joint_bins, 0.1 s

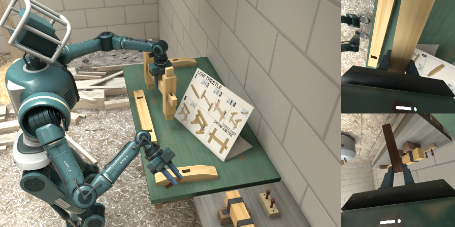R joints 19 38 -19 114 -7 -98 66, 501 -402 172, 52 -60 -61, 75 66 -1, 24. L joints 86 32 -82 71 85 -95 -43, 568 206 217, -1 1 -100, 99 13 0, 36. Torso joints 403. Base. Camera 267 -1303 1220, 18 77 -61, 97 -23 0

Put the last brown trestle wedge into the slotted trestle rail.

131 122 113 128 105 136 137 0 128 117 129 118 126 128 124 0 127 128 128 128
